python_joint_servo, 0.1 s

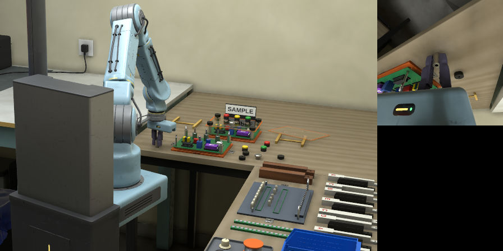R joints -33 45 -18 113 22 31 -14, 506 157 21, 0 0 -100, 2 100 0, 12. Torso joints 576. Base. Camera -1338 -1069 775, 82 48 -30, 52 -85 4
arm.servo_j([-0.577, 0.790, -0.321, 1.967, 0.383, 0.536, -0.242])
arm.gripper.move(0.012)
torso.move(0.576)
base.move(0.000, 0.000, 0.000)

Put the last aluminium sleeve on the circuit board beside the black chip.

arm.servo_j([-0.584, 0.776, -0.330, 1.969, 0.371, 0.552, -0.240])
arm.gripper.move(0.000)
